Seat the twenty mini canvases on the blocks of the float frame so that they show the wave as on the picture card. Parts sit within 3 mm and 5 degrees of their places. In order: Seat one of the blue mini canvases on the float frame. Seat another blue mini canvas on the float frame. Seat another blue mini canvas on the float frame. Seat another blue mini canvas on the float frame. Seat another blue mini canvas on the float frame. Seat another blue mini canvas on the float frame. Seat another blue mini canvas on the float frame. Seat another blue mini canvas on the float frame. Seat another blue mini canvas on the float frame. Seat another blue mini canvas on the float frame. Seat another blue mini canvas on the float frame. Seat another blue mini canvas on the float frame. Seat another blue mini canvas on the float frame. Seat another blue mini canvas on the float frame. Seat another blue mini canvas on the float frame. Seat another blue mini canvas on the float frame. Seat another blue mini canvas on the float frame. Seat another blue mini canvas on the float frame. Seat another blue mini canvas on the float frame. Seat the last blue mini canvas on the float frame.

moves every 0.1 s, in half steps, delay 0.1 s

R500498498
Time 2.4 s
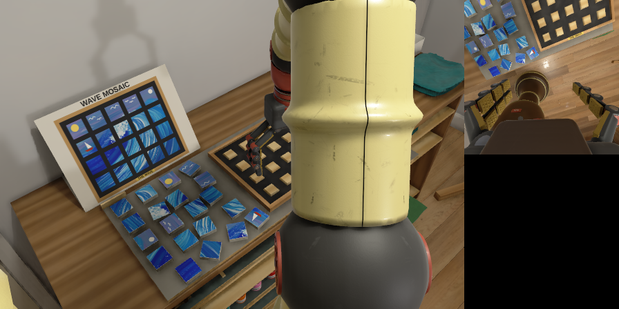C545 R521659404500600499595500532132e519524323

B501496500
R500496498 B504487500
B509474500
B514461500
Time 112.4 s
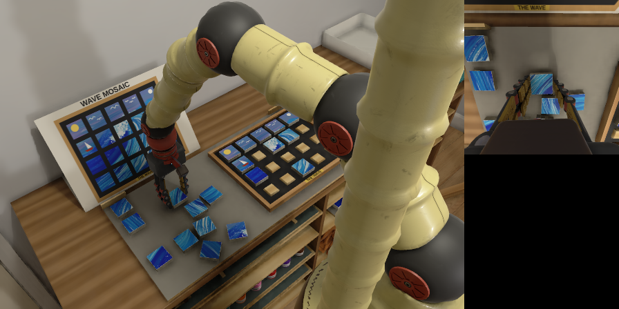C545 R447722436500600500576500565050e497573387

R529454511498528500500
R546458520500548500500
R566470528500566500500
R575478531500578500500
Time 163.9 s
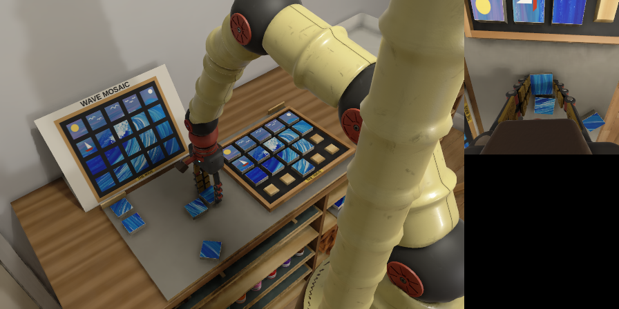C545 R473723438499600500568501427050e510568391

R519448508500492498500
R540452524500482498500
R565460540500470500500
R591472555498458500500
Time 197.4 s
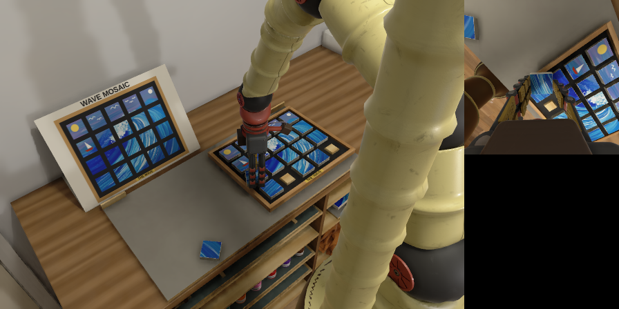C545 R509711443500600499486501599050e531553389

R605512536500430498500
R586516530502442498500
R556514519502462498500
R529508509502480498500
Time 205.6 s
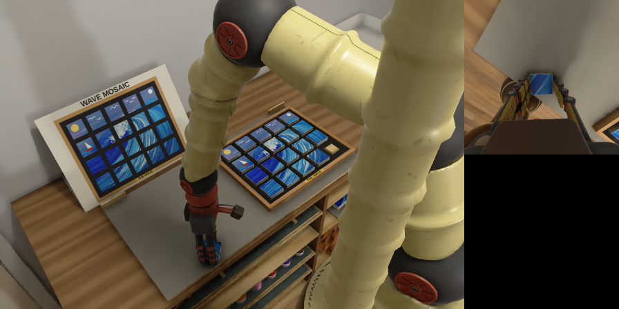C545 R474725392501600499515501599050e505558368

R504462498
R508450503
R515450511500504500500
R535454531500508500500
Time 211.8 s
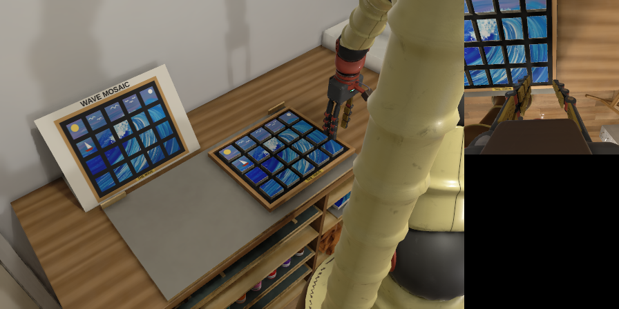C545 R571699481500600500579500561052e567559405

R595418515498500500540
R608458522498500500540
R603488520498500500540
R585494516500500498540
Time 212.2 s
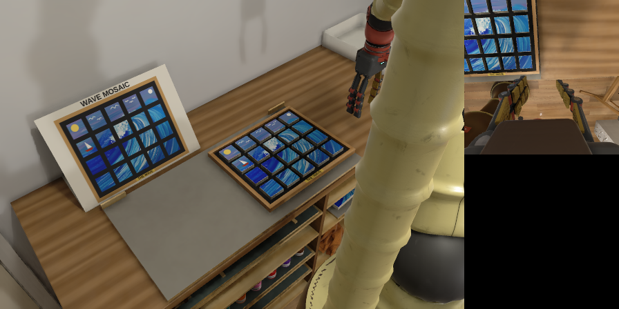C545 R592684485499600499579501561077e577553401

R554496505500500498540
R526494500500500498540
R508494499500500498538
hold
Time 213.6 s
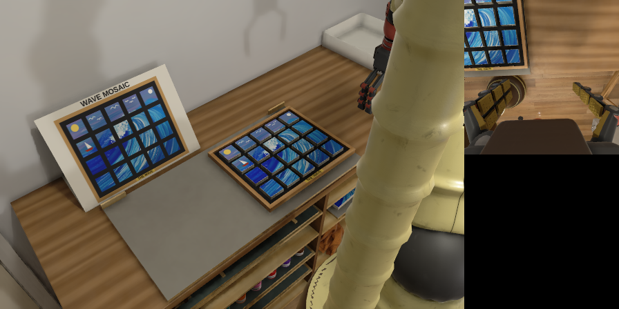C545 R600684486500600499579501561132e581554401

done
